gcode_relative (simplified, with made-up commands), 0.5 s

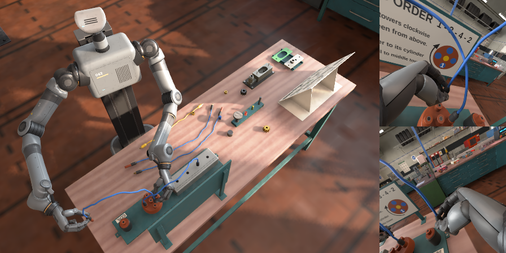R 694 -383 1064, 28 84 -45, 95 -32 0, 10, tips 16 24 124, 24 52 123, 6 49 123, -14 43 56. L 740 -75 1023, 34 -81 -48, -93 -37 -4, 9, tips 14 -31 124, 24 -58 125, 6 -54 124, -14 -43 56. Base. Camera 1214 -119 2282, -49 24 -83, 48 88 -3

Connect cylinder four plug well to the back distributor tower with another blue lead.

T1 G91 G1 X0.0 Y0.0 Z0.0 A0.0 B0.0 C0.0 S0.0
T2 G91 G1 X0.6 Y-8.3 Z-28.9 A2.1 B-0.4 C0.0 S0.0
